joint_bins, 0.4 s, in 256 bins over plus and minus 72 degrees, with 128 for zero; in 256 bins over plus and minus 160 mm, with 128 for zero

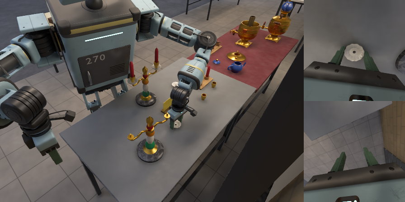R joints 103 55 -74 99 -92 101 -54, 497 -322 1042, 1 -1 -100, 99 14 1, 54. L joints 93 45 -109 105 70 -64 -100, 417 229 776, 0 0 -100, 24 -97 0, 56. Torso joints 466. Base. Camera 932 -219 1565, -64 37 -68, 50 87 0

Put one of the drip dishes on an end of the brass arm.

128 128 128 128 128 128 128 126 134 129 132 137 132 119 133 116 128 128 128 128
